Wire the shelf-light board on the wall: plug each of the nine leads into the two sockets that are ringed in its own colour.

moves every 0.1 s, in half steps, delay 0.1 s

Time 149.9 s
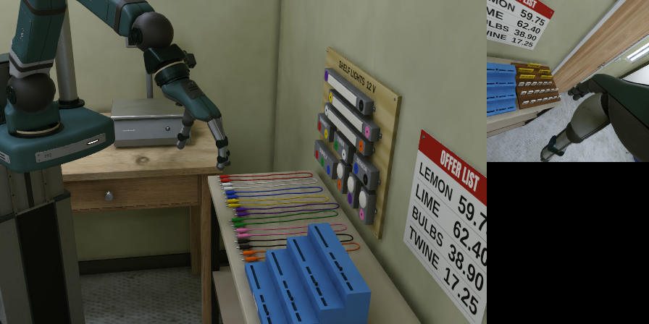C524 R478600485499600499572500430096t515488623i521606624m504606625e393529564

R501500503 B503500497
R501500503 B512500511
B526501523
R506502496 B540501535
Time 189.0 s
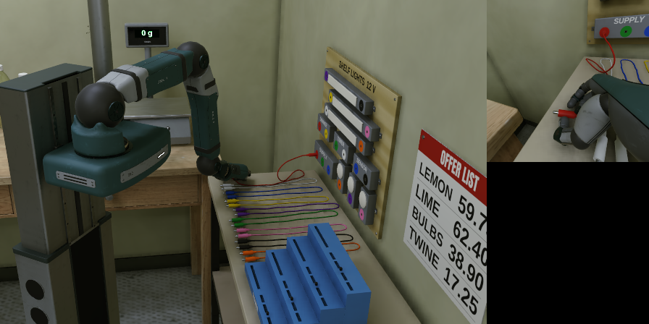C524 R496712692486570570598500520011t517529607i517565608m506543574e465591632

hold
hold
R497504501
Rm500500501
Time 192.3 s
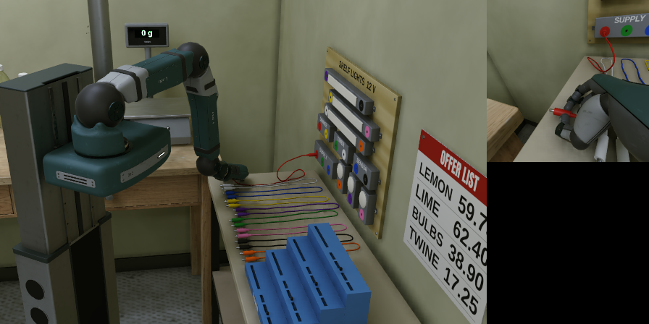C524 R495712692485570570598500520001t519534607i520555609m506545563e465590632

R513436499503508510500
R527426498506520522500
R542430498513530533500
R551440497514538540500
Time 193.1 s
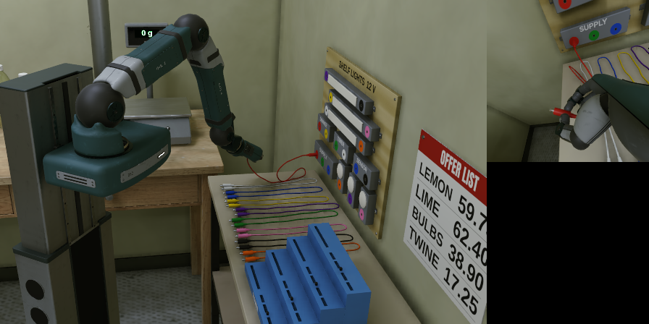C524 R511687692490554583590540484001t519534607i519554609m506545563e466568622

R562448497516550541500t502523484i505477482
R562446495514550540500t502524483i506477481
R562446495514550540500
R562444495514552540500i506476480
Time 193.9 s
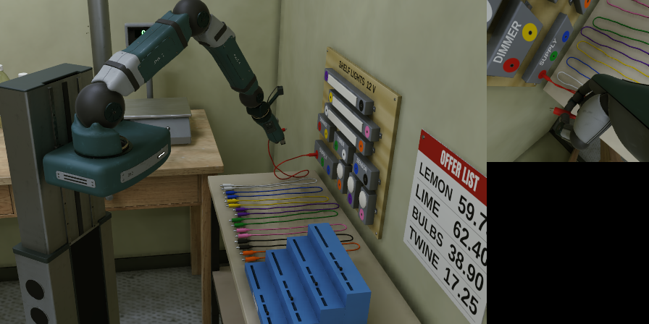C524 R537664692528541587527583452000t519534607i519554609m506545563e467559615

R576484505506530517500
R571500507503518508500
R556508505502508501500
R537508504
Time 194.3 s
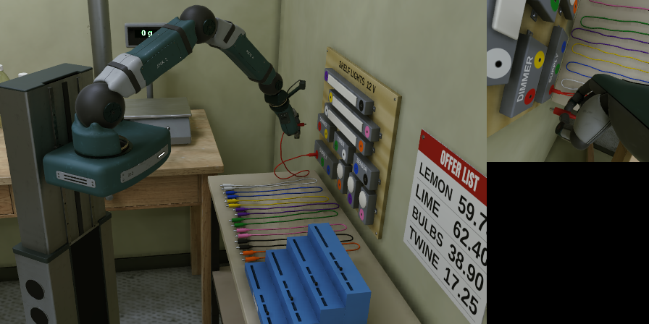C524 R553662693541542581508587451000t519534607i519554609m506545563e473567616

R519504501500502500500t502523483i506477480
Rt501519487i505480484m500501499
R503500499t501516490i504483487m500501498
Rt500511493i503486491
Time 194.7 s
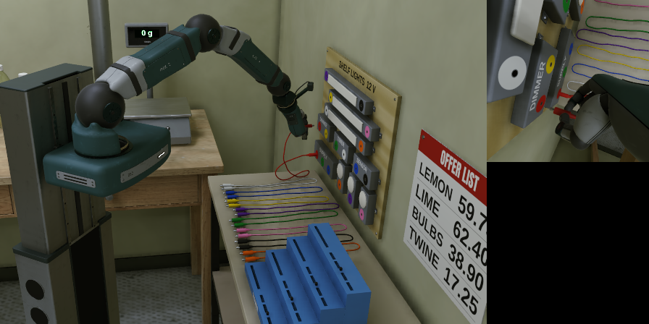C524 R557663693542542581508587451001t519534607i519554609m506546562e474570616

hold
R509500499500502500500
R519502501499504502500
R521504502499504502500i503487491m500500501
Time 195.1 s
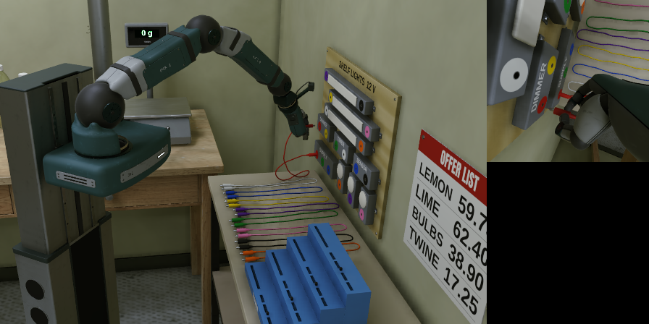C524 R559663693542542580507587451001t519534607i519554609m506546561e475571616

R516502502
R513500501500502500500
R510498502
R510498502
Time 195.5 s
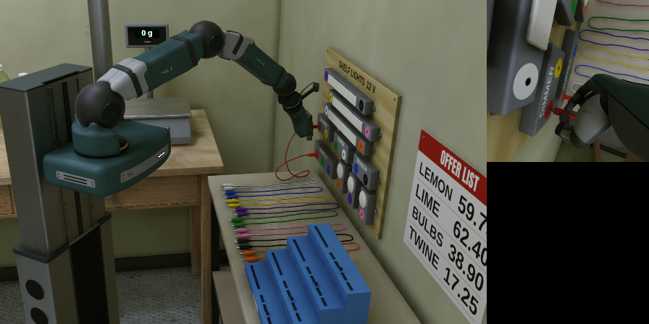C524 R561663694543543580505587451001t519534607i519554609m506546562e476574616

R510498502t500512493i503486490
Rt501515491i504484488
Rt502517490i505481486
Rt502520488i505479484
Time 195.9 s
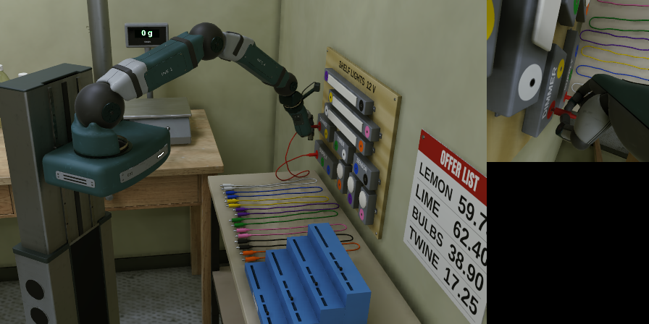C524 R562663694543543579506587451001t518534607i519554609m506546562e476575616

Rt503522486i506478482
Rt503524484i506476479
R506498502
R507498503
R509498504500502500500
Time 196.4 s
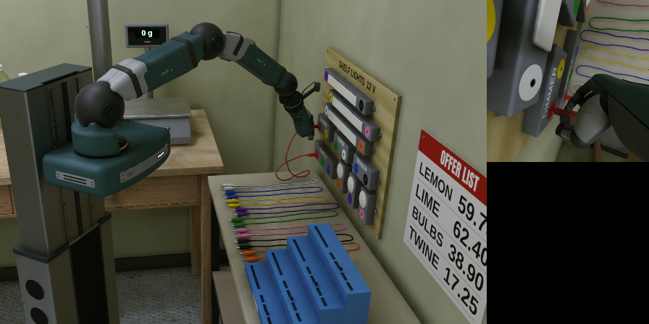C524 R562663694543543579506587450001t518534607i519554609m506546562e477575616

R512498503
R514498503
R517496505
R517496505
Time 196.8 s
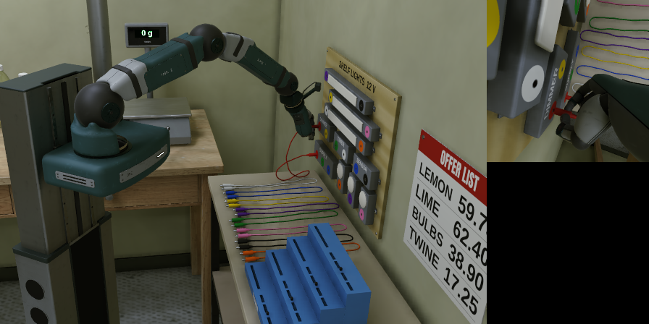C524 R563663694544543579505587450001t517534607i519555609m506546562e477576616

R519496506
R517498505
R516498504
R517498505
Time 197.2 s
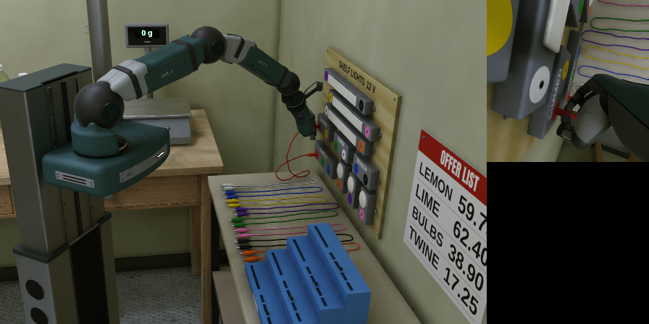C524 R564663694544543579505587450001t517534607i519555609m506546562e477578617

hold
hold
R504498501t503515491i504484489
R494500500t501503499i501497499
R492500499500498500500t500498500i500502500
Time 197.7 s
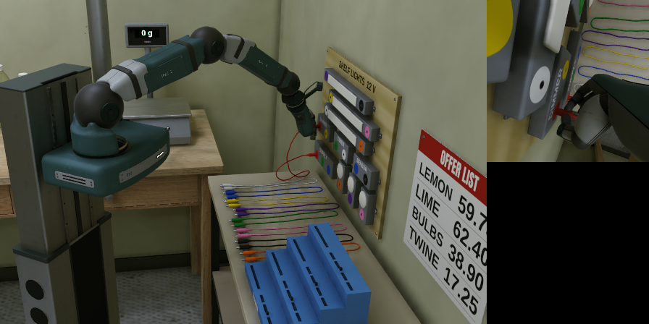C524 R564663694544542579505587451001t516534607i519555609m506546562e477576616

Rt500496501i500504500
Rt499493499i498511499m500499502
R497500501t499489499i498512498m500498506
R497500503t500495499i499508499m500498507
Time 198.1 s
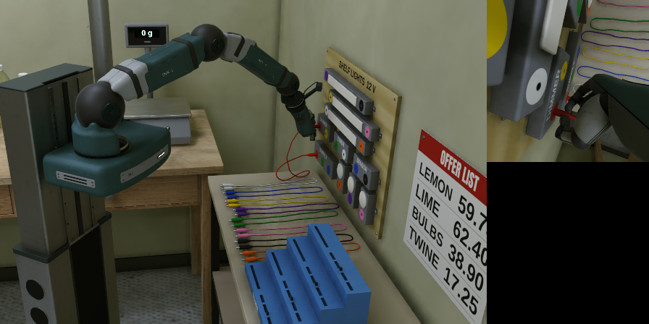C524 R563663694544543579505587450010t516529607i518561609m506545563e477576616

Rt501500499i500503499m500498508
Rt501503500m500500506
R501498498m500500504
R501498496m500501503
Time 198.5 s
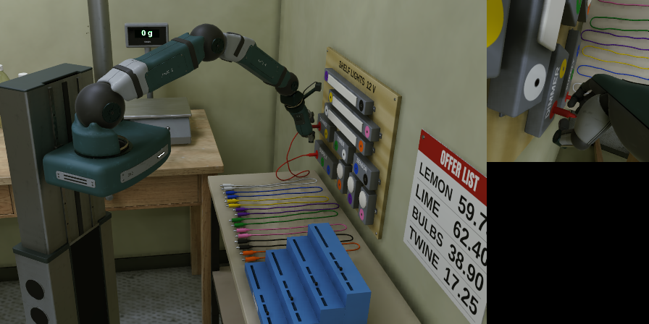C524 R563663694543543579505587450014t517526606i517567608m506543572e477576616

Rt500501500
hold
R500498500
hold
hold
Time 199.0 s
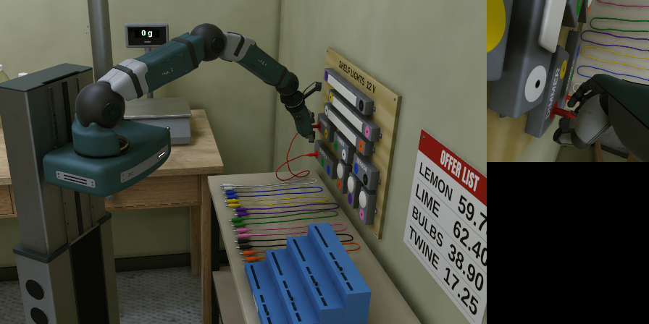C524 R563663694543543579505587450013t517527606i517567608m506544574e477575616

R489492485t499495500i499505500
R476482473
R451466467500498500500t500496500
R429460467498494499500i500501500
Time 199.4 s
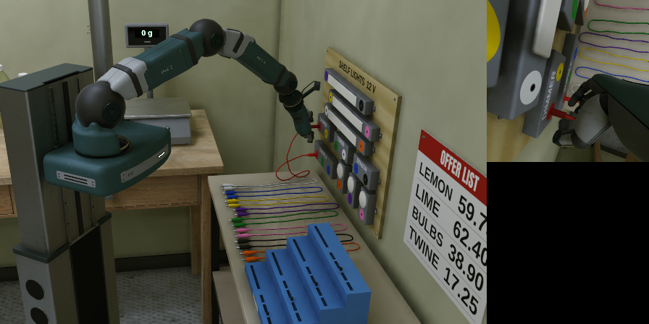C524 R560660691544543579506587450019t516523606i517571608m506544574e474567614

R420470459492478493500
R421486449485462483500
R440506441479452477500
R455520441476446473500
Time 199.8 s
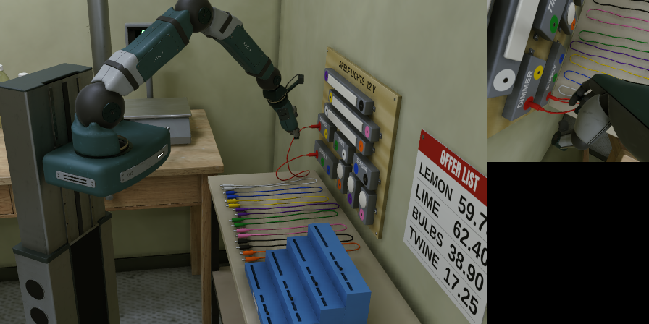C524 R544656682532545583522582447020t517523606i517571608m506544574e467552608

R465528443473446472500
R467528443473446472500
R467526442473446472500
R466526441471446471500
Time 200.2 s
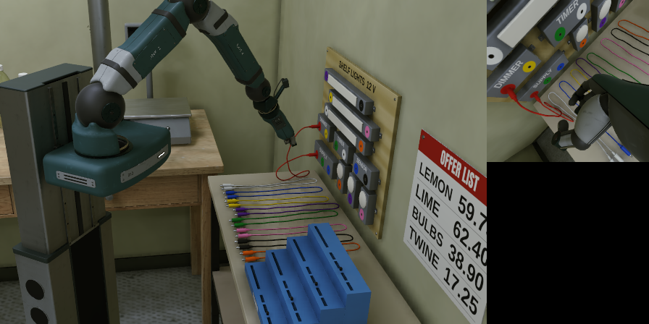C524 R536662669510556582558564449020t517523606i517571608m506544574e466548603

R467526442470448473500
R467526443470448473500
R467526443470448473500
R467526443468448472500
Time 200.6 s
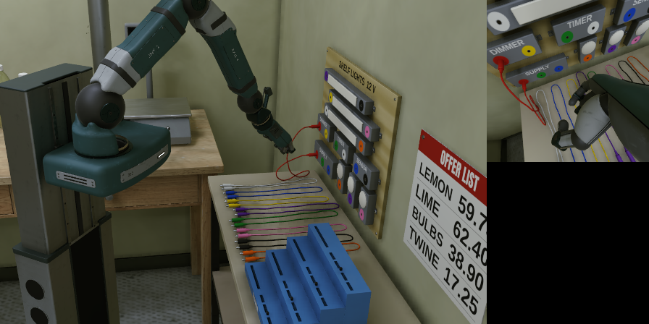C524 R528667657494572569585540465020t517523606i517571608m506544574e467546600

R467526443468448472500
R467526443468448472500
R466524445466448471500
R468524446466448473500
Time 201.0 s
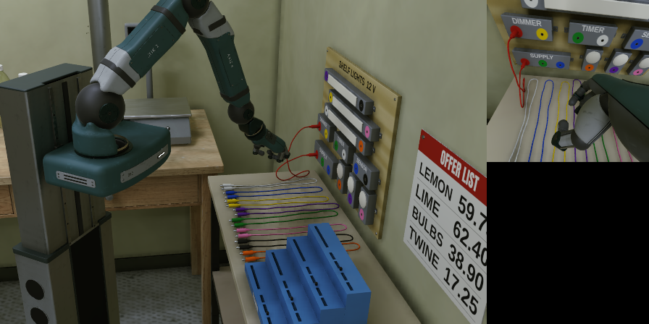C524 R521673644489587547598516493020t517523606i517571608m506544574e467544597

R468524446466450473500
R467526448466450473500
R465526447466450473500
R465524447466450473500
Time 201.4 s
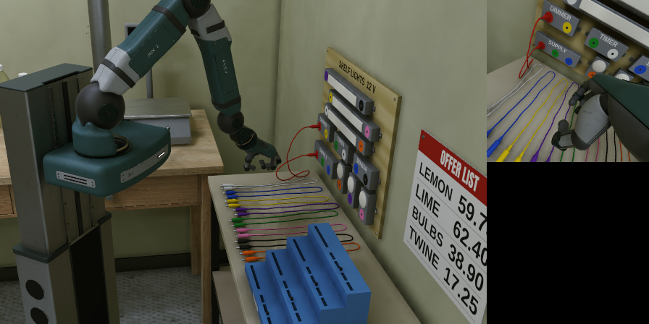C524 R515679632495598521596499528020t517523606i517571608m506544574e469545595

R465524447463450474500
R467526448463452474500
R467526448463452474500
R465528447463452474500
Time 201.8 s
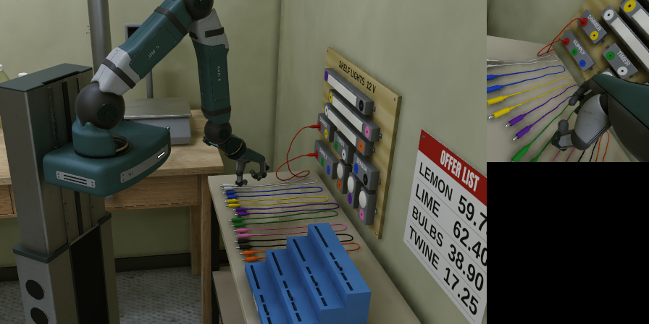C524 R509684620511599497580493560020t517523606i517571608m506544574e471547595

R467538448463454474500
R471552454467458476500
R482566469476472484500
R491572485488486493500
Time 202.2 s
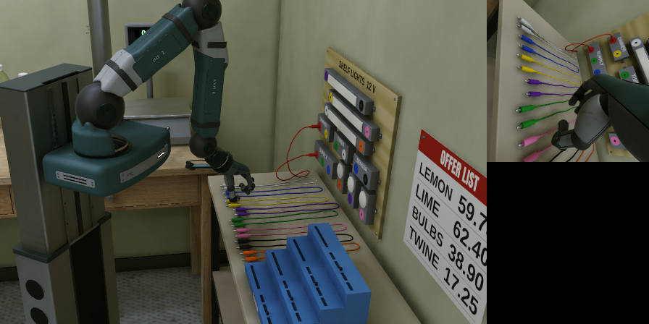C524 R503693610532592480556498583020t517523606i517571608m506544574e479557598

R498560495
R499542497
R498520499
hold
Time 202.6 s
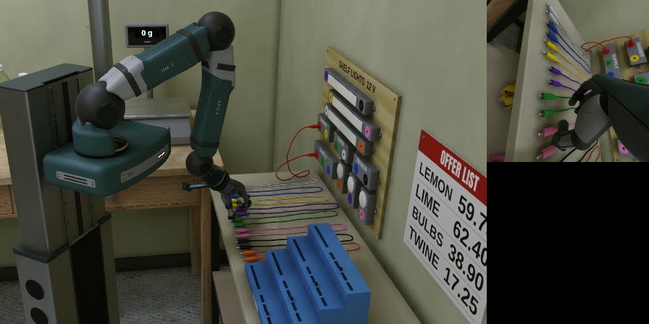C524 R502704608534591478553500584020t517523606i517571608m506544574e484567600

hold
R500500500
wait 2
R500500500
R499502502
hold
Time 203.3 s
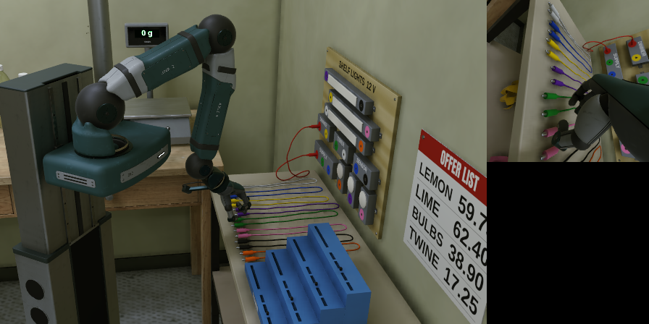C524 R502704609534591478554500584020t517523606i517571608m506544574e484567600

R500500500
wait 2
R500522500
R500542500
R500544500
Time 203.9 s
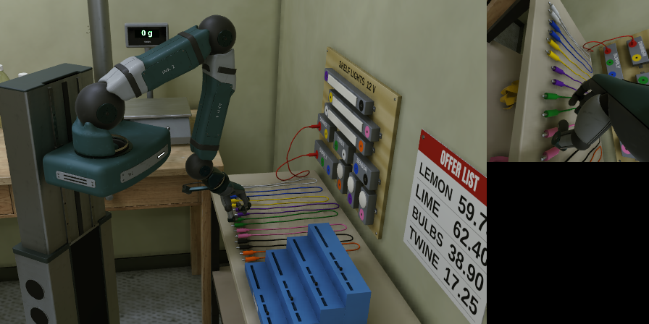C524 R502707609534591478554500584020t517523606i517571608m506544574e485572601

R502528501
R500512500
hold
hold
